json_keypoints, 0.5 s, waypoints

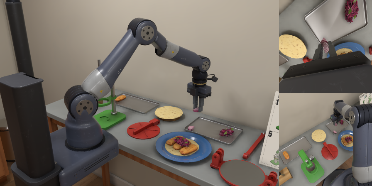R 567 -238 116, 0 0 -100, -20 -98 0, 21. Base. Camera -540 -811 690, 71 60 -37, 64 -77 -2
{"arm": {"points": [567.2, -238.0, 235.9, 571.6, -218.0, 115.9, 563.2, -258.5, 116.0]}, "base": [0.0, 0.0, 0.000]}

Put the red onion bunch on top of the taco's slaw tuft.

{"arm": {"points": [408.1, -265.7, 241.2, 411.9, -246.3, 121.2, 403.8, -285.5, 121.3]}, "base": [0.0, 0.1, 0.000]}
